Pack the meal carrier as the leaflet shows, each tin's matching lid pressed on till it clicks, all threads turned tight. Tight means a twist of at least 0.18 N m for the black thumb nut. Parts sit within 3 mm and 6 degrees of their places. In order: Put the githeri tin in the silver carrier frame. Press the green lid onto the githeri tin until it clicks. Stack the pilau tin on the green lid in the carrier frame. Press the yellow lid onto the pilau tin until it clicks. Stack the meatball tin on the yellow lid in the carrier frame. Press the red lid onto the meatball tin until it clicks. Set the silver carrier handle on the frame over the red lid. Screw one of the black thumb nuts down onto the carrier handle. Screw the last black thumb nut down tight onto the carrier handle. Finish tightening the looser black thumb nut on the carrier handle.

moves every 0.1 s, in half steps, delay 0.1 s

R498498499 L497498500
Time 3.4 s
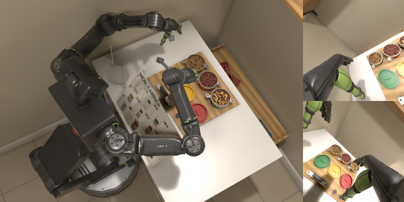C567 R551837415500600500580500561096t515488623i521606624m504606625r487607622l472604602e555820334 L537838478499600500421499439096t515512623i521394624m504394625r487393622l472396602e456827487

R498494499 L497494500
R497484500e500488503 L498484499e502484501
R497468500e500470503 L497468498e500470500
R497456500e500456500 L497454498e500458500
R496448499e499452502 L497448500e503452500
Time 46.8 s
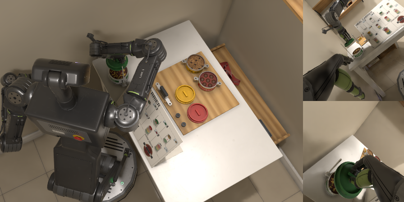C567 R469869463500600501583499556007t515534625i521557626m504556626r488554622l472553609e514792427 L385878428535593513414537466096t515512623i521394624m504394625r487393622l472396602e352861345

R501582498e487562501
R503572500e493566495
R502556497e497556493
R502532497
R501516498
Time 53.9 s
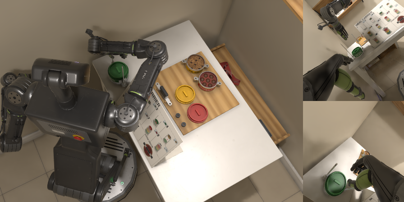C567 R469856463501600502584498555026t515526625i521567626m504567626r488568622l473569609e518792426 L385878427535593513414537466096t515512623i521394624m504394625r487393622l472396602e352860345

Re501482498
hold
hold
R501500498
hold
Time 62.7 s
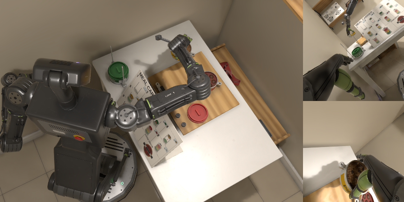C567 R547864478500600500542500591096t497497621i524628612m501615621r481613617l466618592e559788386 L386878427535593513413537466096t515512623i521394624m504394625r487393622l472396602e352860345

R408446498500520500500
R408448498500518500500
R408450498497518500500e464470548
R406456494497520500500e455466554
R402462489500520500500e450468553
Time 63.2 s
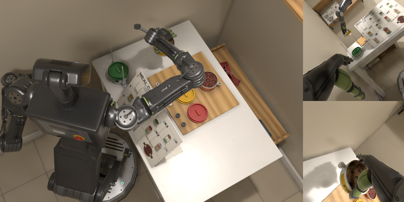C567 R523851478500600500558500582096t497497621i524628612m501615621r481613617l466618592e552782397 L386878427535593513413537467096t515512623i521394624m504394625r487393622l472396602e352860345

R401474484500520500500
R402482479500520500500
R401492474498520499500
R403496470498518499500e433494553
R403498470499518502500e431494549
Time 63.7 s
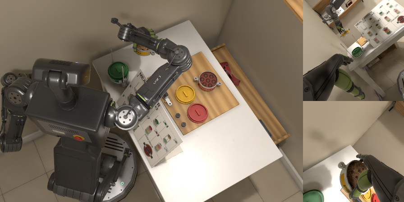C567 R497845474500600500573500569096t497497621i524628612m501615621r481613617l466618592e538777411 L385878427535593513413537466096t515512623i521394624m504394625r487393622l472396602e352860345

R403498470500520500500e424498549
R403498470500520500500e418502547
R408500471500518500500e418504540
R429514476498514499500
R451526482497510500500
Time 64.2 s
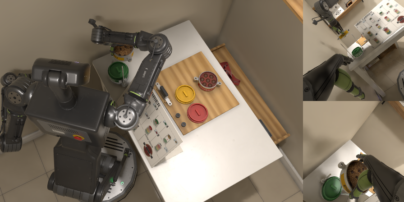C567 R470846467499600501584500555096t497497621i524628612m501615621r481613617l466618592e517777424 L385878428535593513414537466096t515512623i521394624m504394625r487393622l472396602e352860345

R477528491499506502500
R496522495
hold
R502500497
hold
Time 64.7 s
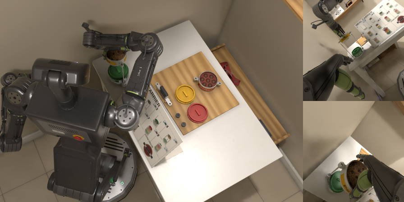C567 R464853465499600500586501550096t497497621i524628612m501615621r481613617l466618592e510781427 L385878428535593513413537467096t515512623i521394624m504394625r487393622l472396602e352860345

hold
hold
hold
R504496498
R505496496
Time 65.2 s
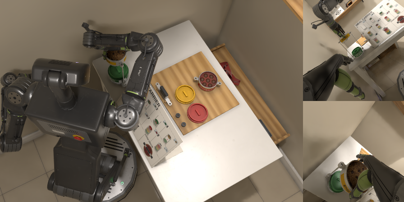C567 R463853465499600500586501551096t497497621i524628612m501615621r481613617l466618592e510781427 L385878428535593513414537466096t515512623i521394624m504394625r487393622l472396602e352860345

hold
hold
hold
R502498497501500498500
R504502498502498497500
R504502498
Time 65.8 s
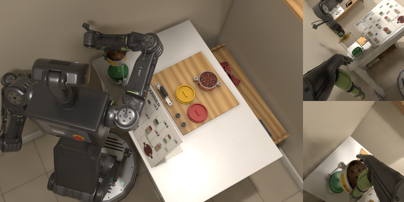C567 R464853465499600501586500551096t497497621i524628612m501615621r481613617l466618592e511781427 L385878428535593513414537466096t515512623i521394624m504394625r487393622l472396602e352860345

R501500498501500498500
R502502497
R502506497
R502508497
R501508498
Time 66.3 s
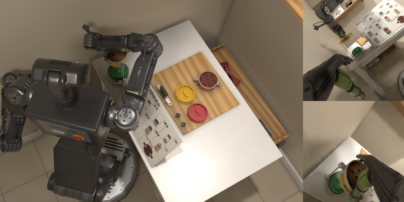C567 R464855465500600501586499551096t497497621i524628612m501615621r481613617l466618592e510783427 L385878428535593513414537467096t515512623i521394624m504394625r487393622l472396602e352860345

R502504497
R502500497
hold
hold
R502508497
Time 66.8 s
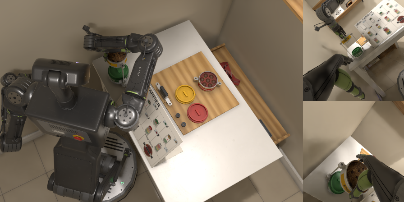C567 R464857465500600501586499551096t497497622i524628612m501615621r481613617l466618592e510784428 L385878428535593513414537466096t515512623i521394624m504394625r487393622l472396602e352860345

R501524498
R501552498e491528506
R501576498e481542509
R501586498e485552507
R501584498e485556504
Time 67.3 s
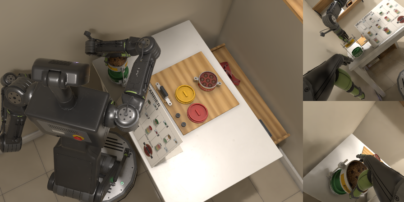C567 R464871465501600501586499551096t497497622i524628612m501615621r481613617l466618592e508790429 L385878427535593513414537466096t515512623i521394624m504394625r487393622l472396602e352860345

R501572496501500498500e493560500
R502556497e498558496
R501536498
R501518498
R501506498
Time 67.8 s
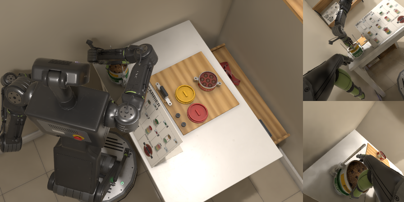C567 R464887465501600501586498551096t497497622i524628612m501615620r481613617l466618592e506805429 L385878428535593513414537466096t515512623i521394624m504394625r487393622l472396602e352860345

hold
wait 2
R502502497t499518502m501491502r501490503
Rt501500500m500500501r500500501
R502500497t500497499i500502498m500502498r500502499l499502498
Rt501495499i500504496m500504497r500504497l499504496
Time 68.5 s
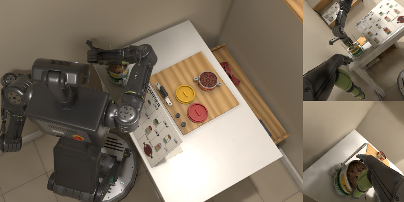C567 R464887465502600502586498551096t497495621i524628612m501616620r481615616l465618592e505805429 L385878427535593513414537466096t515512623i521394624m504394625r487393622l472396602e352860345

R501498498t503488495i499507492m501506494r501508493l500505494
R500494497t508481493i498501498m502508494r504510493l502505495
R500484497t510483495i498496502m502505496r505506496l504501499
R502474497t512488496i499493505l505498503
R502454497t510493497i499494504m501500500r503500500
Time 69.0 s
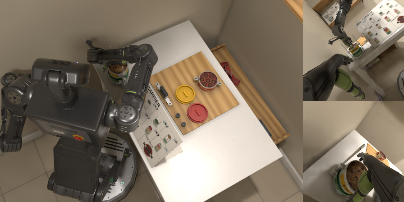C567 R464886465501600502586498551096t506476615i522629609m503624613r485624609l467623586e506805429 L385878427535593513414537466096t515512623i521394624m504394625r487393622l472396602e352860345

R502436497m501500500
R501418498t504497498i500498501e512446501
R501408498
R501402498i500499500
R502404497
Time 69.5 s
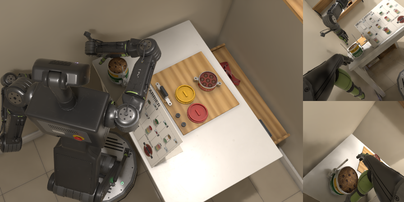C567 R464866465501600502586498551096t515470612i521624612m504624613r488624609l470620589e509794429 L385878427535593513414537467096t515512623i521394624m504394625r487393622l472396602e352861345

R502426497
R501450498e502470497
R500476497e498482499
hold
hold
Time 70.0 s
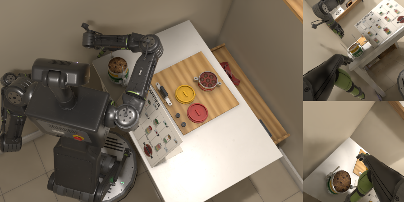C567 R464852465501600502586498551096t515469612i521624612m504624613r488624609l470620589e511784427 L385878427535593513414537466096t515512623i521394624m504394625r487393622l472396602e352860345

hold
R519498504t500504503i500494505m500494505r500496504l501494505
R540498509t500510507i500488509m500488509r500490508l502489510
R575498519t500511507i500488508m500488508r500489508l501489509
R604498527t500509505i500486508m500487507r500488508l501490508
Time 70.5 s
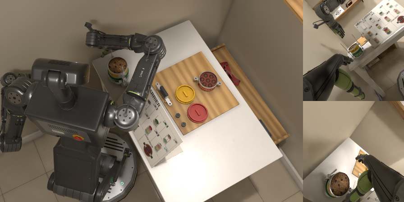C567 R470852467501600501586498551096t515475616i521617618m504617620r488618615l472613596e514784426 L385878427535593513414537467096t515512623i521394624m504394625r487393622l472396602e352860345

R617498532i500486506m500487504r500488505l500490507e578490460
R620498531t500503502i500487504m500488503r500488504l500491506e573490456
R620500529500500500500t500505503i500489502m500490501r500489501l500491505e570496454
R618504520t500507503i500487500m500487500r500487500l501491504e566502451
R615514501500500500500t500514504i500489500m500488500r500488500l501490504e564506448
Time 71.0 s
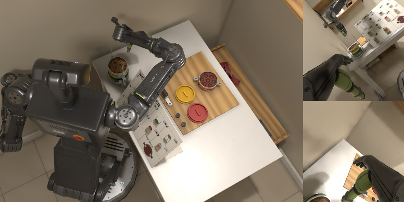C567 R501852475501600501586499551096t515484622i521597626m504599625r488600621l472598606e534783416 L385878427535593513414537467096t515512623i521394624m504394625r487393622l472396602e352860345

R612526477t500513502i500489500m500488500r500487500l500490503e568514438
R600538453t500512501i500489500m500488500r500487500l500487502e570520429
R590546436t500512500i500489500m500488500r500488500l500486501e566522424
R584550427500500500500t500511500i500489500m500488500r500488500l500489500e558520421
R582550426t500511500i500488500m500488500r500488500l500490500e551518418
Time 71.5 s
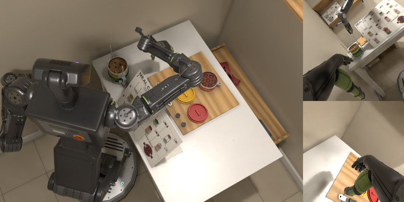C567 R529862465501600501586499551060t515503624i521578626m504579625r488580621l473579610e552787398 L386878427535593513413537467096t515512623i521394624m504394625r487393622l472396602e352860345

R580552425t500511500i500494500m500493500r500490500l500497500e546524415 Le499502502
R579550426t500511500i500494500m500495500r500495500l500496500e540522416
R581550428t500511500m500497500r500497500l500497500e533522413 Le503494500
R579556426t500511500e529534408 Le502506501
R574560430t501509498i500494498m500496499e520536413
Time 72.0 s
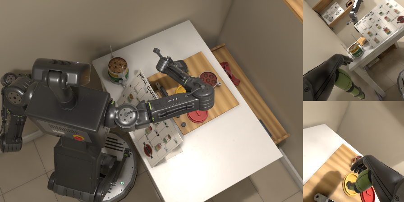C567 R551877445501600500586499551033t515520625i521568626m504568625r488569621l472571610e563792376 L386878427535593513413537466096t515512623i521394624m504394625r487393622l472396602e352859345

R570562437500502500500t500504500i500499500m500499500
R550572454t501508498i500496499m500498499
R529572474t501515496i500493498m500496499
R513554489t500500501i500502500m500501500e498526503
R502532497m500502501
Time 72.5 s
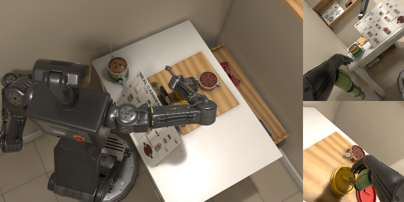C567 R565895432500600499586500551012t516535622i521561624m504564624r488568621l472570610e566800362 L386878427535593513413537467096t515512623i521394624m504394625r487393622l472396602e352860345

R498514499
hold
hold
Rt500499500
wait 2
R496498502
R495498504
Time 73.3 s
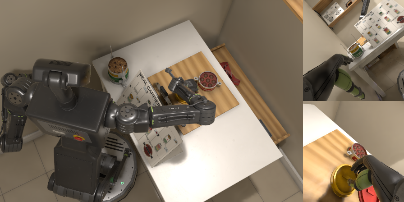C567 R565898432500600500586500551025t515527625i521567625m504567625r488568621l472570610e566803363 L386878427535593513413537467096t515512623i521394624m504394625r487393622l472396602e352860345

hold
hold
hold
R498508499
R498520496
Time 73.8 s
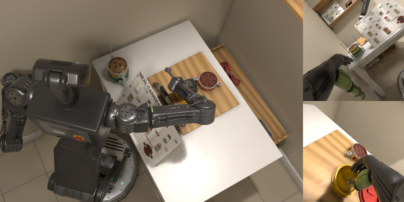C567 R564898432500600500586500551025t515527625i521567625m504567625r488568621l472570610e566803364 L386878427535593513413537467096t515512623i521394624m504394625r487393622l472396602e352860345

R500530497
R501532498
R498526499
R497514500
R500504500
